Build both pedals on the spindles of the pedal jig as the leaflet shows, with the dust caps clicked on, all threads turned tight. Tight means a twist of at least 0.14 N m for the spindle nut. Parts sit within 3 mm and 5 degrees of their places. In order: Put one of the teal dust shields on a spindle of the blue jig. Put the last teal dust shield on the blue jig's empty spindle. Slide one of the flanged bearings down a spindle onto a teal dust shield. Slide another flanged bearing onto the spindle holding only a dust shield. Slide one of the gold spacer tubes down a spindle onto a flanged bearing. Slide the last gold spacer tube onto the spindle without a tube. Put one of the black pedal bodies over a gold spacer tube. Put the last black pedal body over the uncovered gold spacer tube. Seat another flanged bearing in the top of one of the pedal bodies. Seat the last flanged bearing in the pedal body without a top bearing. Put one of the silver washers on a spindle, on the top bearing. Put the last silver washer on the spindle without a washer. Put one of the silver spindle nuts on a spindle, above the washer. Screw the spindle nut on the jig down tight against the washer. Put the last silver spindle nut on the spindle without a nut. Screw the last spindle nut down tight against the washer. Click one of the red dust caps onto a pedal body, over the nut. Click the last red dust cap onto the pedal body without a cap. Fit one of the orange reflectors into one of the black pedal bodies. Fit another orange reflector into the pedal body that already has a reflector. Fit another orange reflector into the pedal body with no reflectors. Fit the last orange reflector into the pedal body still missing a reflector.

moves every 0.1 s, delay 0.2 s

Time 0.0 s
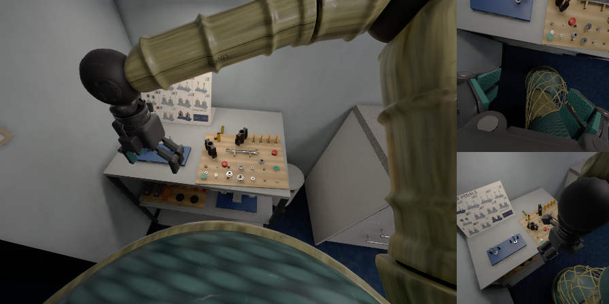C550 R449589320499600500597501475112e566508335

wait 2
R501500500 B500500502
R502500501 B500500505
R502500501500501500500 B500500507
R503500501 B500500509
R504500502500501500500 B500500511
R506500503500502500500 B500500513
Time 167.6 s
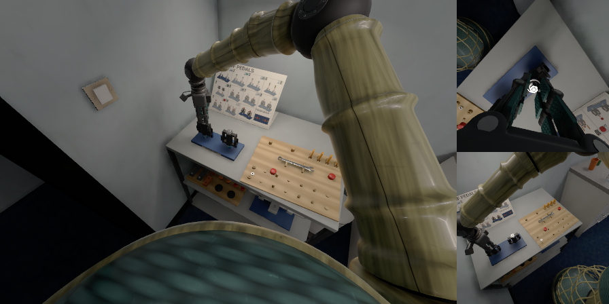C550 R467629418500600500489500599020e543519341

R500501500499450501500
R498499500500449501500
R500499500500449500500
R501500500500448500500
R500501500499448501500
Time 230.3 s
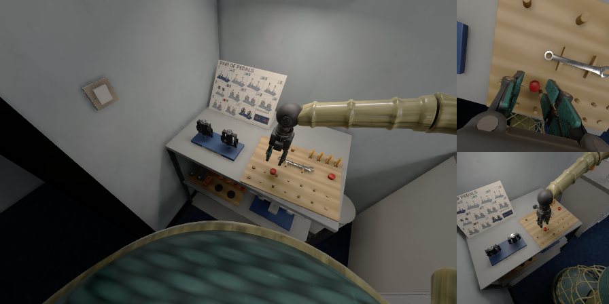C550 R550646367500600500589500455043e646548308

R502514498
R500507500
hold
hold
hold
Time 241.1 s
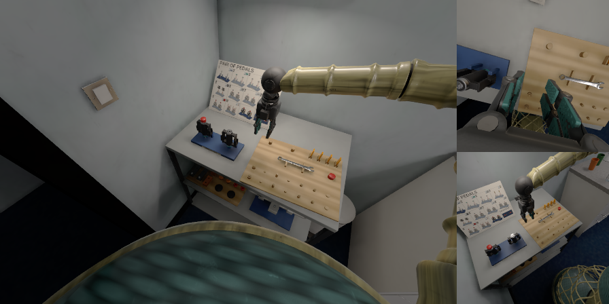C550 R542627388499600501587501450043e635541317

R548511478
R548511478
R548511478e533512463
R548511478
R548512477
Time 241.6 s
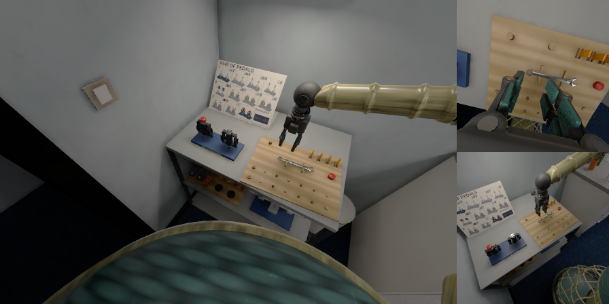C550 R566633377499600501586501450043e650543301

R547512477
R547511478
R548511478
R547511478e520513459
R545512479e518514460
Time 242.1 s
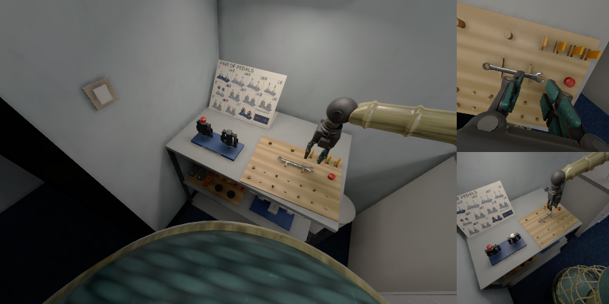C550 R593639364499600501587501450043e667549278

R541513481e514511464
R531517486e509510475
R519521491e505511487
R509520496
R503514498
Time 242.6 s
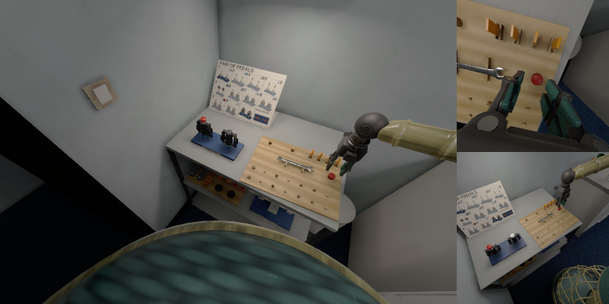C550 R614648354499600501586501450043e675556258

R499507499
hold
hold
hold
hold
hold
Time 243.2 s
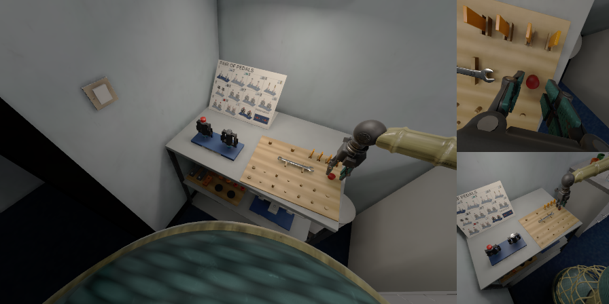C550 R616653353500600500586500450043e676558257

R499499501
hold
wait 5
R499504500
R499508500
R499512500
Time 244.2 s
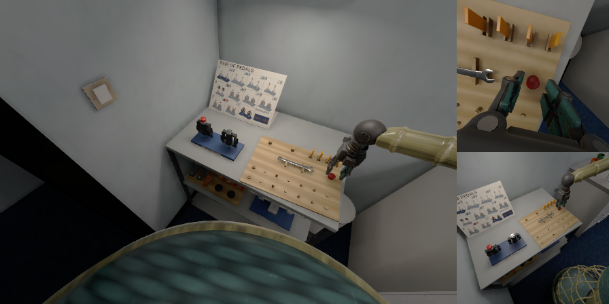C550 R616653354500600500586500450043e676558257

R500514500
R500512499
R499507499
R499503500
hold
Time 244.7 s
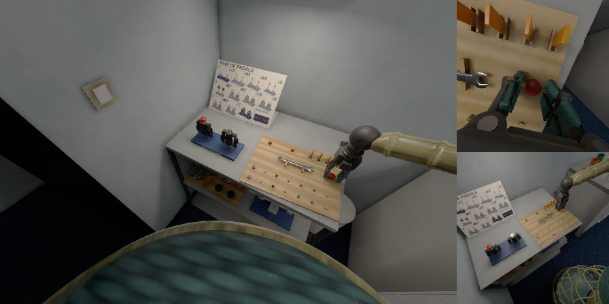C550 R616660353500600500586500450043e676560259

hold
hold
R500499500499500500474
hold
R499500500500500500500
hold
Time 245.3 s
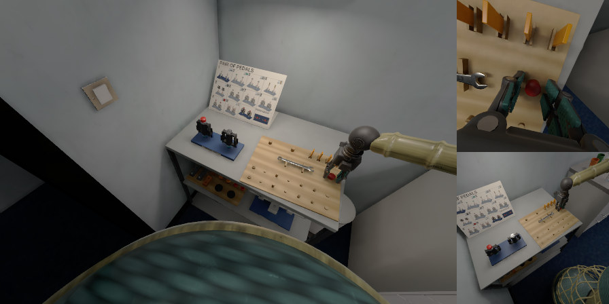C550 R616660354500600500586500450038e675560259

hold
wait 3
R499494500
R499487500
R498475501
R495465502
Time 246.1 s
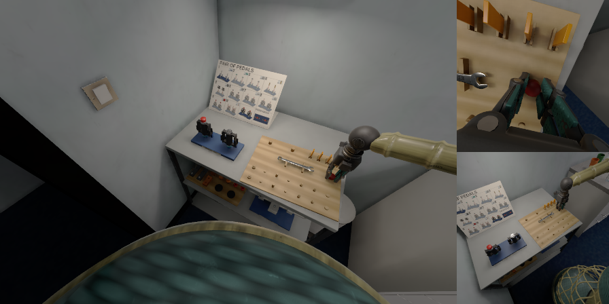C550 R616659354500600500586500450026e675560259

R487460505e498488502
R477463508e495489512
R465472514
R456481517
R451486519
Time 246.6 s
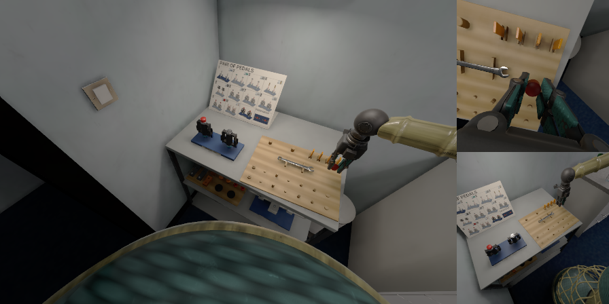C550 R610642356500600500586500450026e675554260

R449488519
R449488519
R449488519e475490541
R450488519e473491540
R450489519e472492539
